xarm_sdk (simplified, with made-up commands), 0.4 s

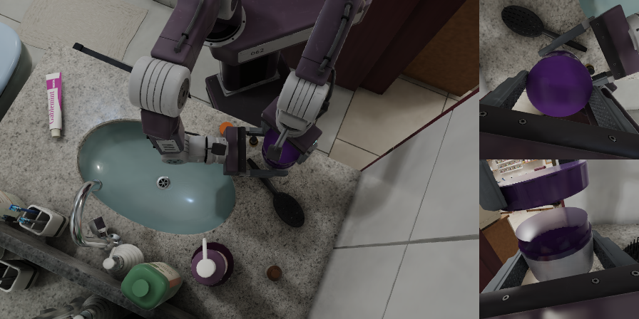R 401 -144 82, 34 92 -21, 94 -35 0, 89. L 400 -148 176, 0 1 -100, -89 -45 0, 93. Camera 594 -332 1005, -23 9 -97, 35 94 0
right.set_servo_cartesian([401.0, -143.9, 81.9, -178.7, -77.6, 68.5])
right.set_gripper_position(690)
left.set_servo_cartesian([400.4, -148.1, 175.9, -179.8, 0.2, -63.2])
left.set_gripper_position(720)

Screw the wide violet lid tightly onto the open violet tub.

right.set_servo_cartesian([400.7, -143.9, 82.5, -178.8, -77.7, 68.5])
right.set_gripper_position(618)
left.set_servo_cartesian([398.9, -148.1, 168.0, -180.1, 0.1, -62.7])
left.set_gripper_position(643)
